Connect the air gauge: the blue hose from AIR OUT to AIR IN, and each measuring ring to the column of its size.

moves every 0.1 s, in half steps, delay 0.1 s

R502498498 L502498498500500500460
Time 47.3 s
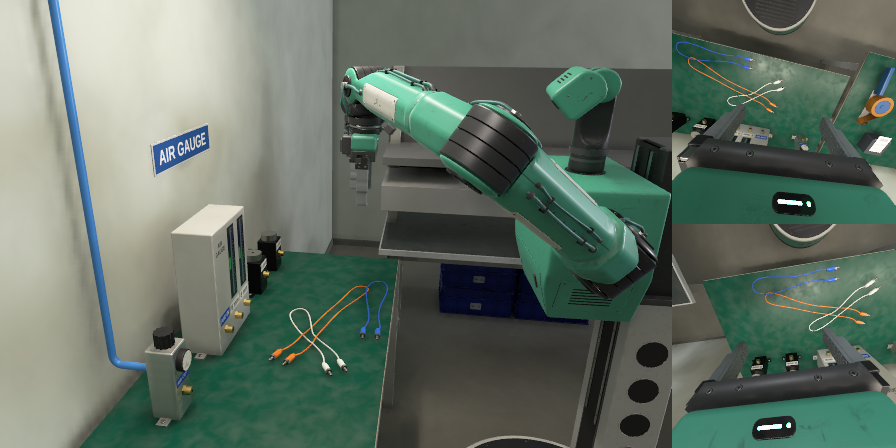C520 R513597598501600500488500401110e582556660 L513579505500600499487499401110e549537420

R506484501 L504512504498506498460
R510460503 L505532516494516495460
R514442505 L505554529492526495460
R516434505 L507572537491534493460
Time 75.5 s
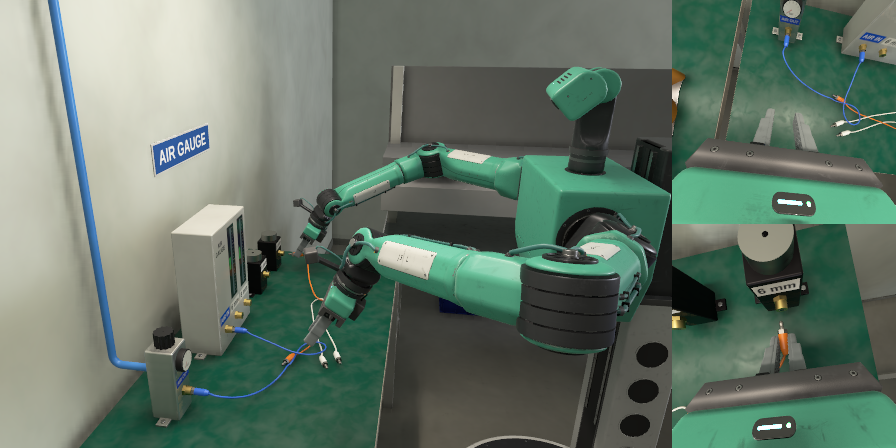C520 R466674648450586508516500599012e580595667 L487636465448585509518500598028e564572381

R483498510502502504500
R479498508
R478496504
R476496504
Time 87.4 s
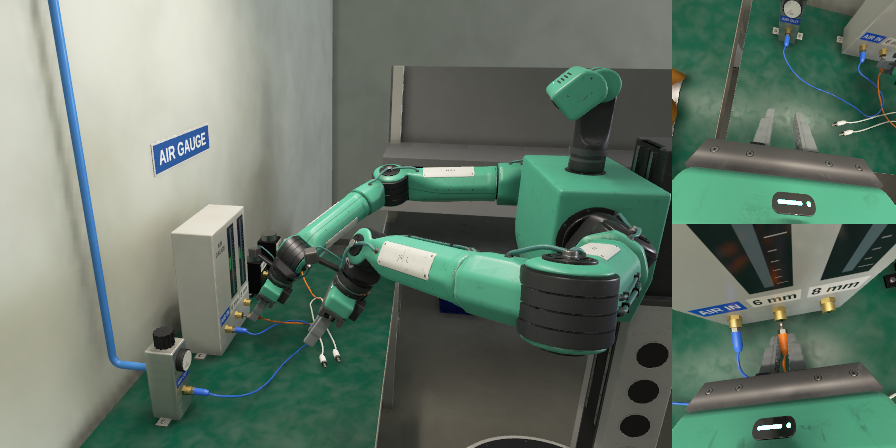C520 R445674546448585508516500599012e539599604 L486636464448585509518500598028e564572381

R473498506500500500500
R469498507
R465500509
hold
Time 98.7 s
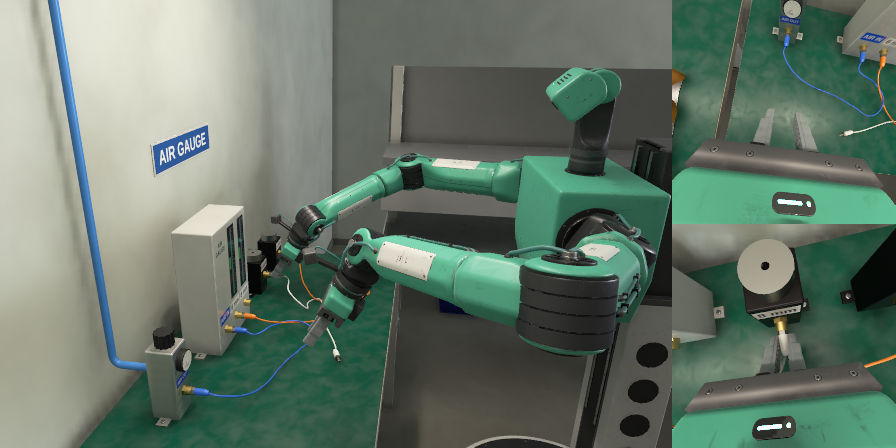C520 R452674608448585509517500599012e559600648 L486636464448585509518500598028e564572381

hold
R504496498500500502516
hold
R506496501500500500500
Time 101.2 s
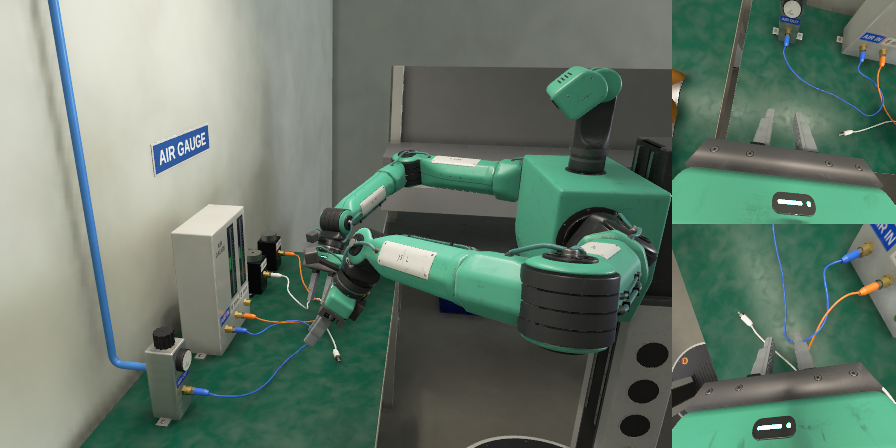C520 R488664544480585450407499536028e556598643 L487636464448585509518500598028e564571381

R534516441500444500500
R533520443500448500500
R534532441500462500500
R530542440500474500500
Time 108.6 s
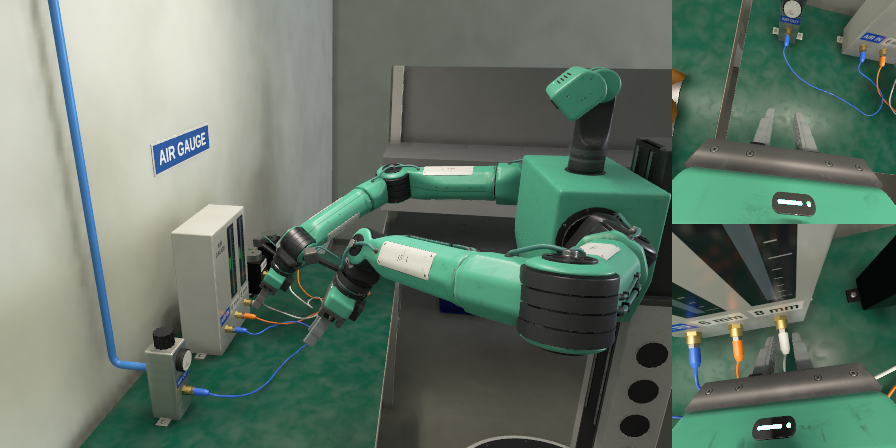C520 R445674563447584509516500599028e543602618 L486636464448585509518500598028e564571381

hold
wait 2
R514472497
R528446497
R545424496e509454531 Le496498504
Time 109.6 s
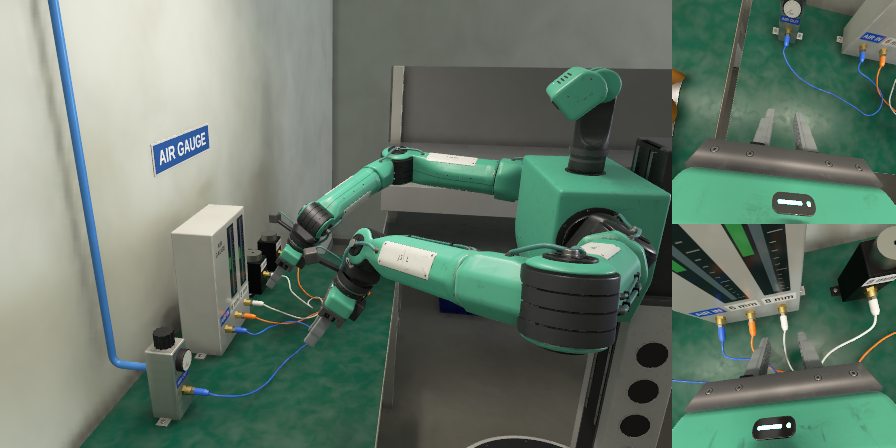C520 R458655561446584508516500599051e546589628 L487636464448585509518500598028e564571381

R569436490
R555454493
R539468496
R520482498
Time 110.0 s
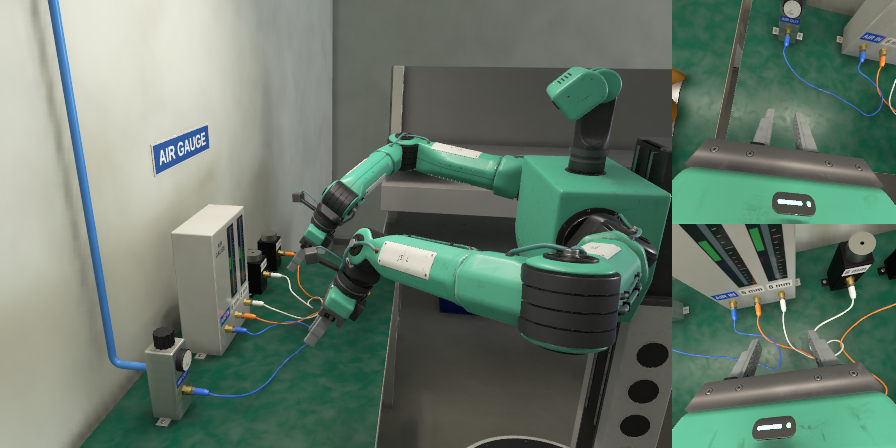C520 R473641559446584509516500599070e550581634 L487636464448585509518500598028e564571381

hold
hold
hold
hold
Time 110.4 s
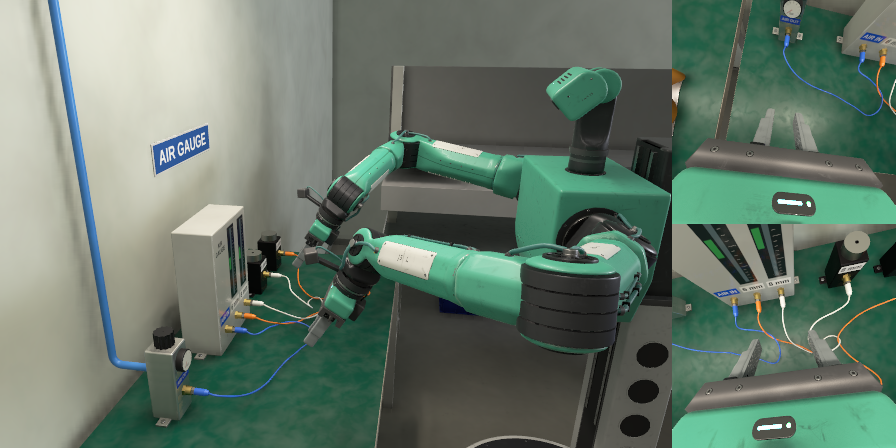C520 R475639559447584509516500599070e551580635 L486636464448585509518500598028e564571381

R504498500
hold
hold
R502498502
hold
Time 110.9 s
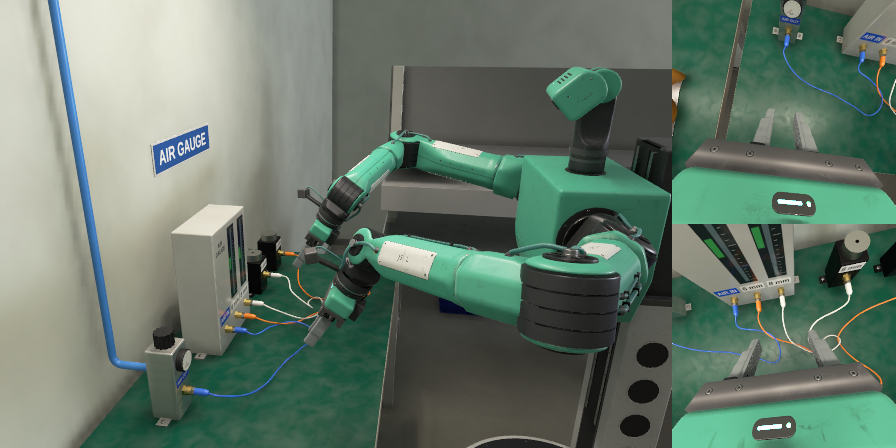C520 R475639559447584509516500599070e551580635 L487636464448585509518500598028e564571381

hold
hold
hold
hold
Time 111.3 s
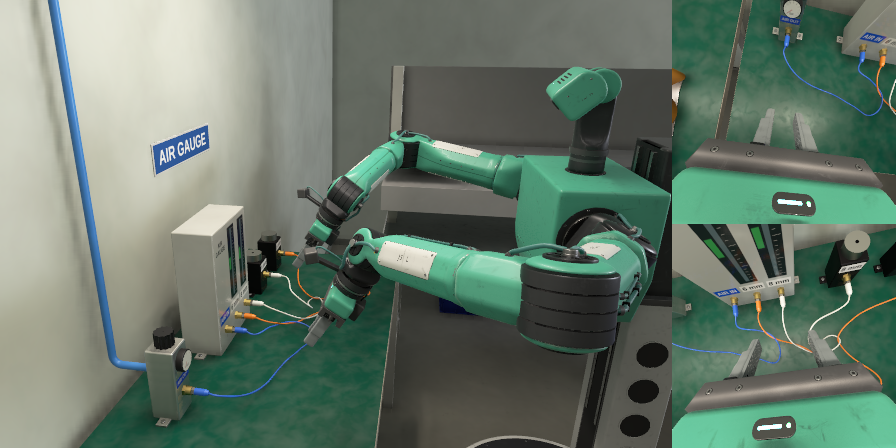C520 R475639559447584509516500599070e551580635 L486636464448585509518500598028e564571381

hold
hold
hold
hold
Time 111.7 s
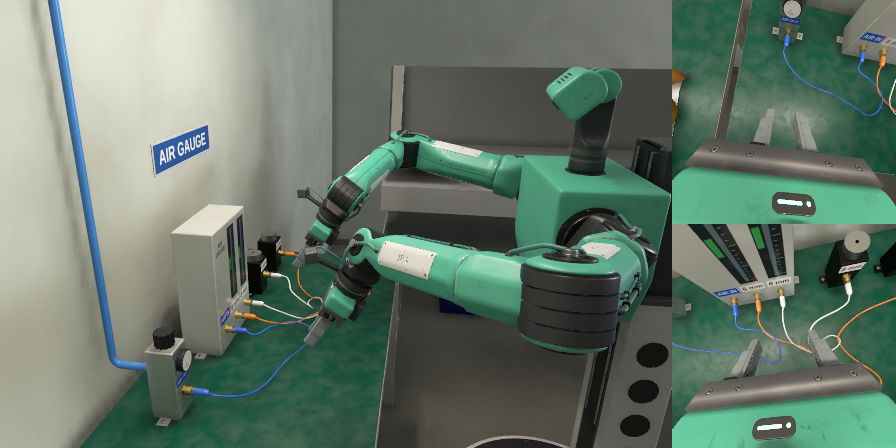C520 R475639559447584509516500599070e551580635 L486636464448585509518500598028e564571381

done
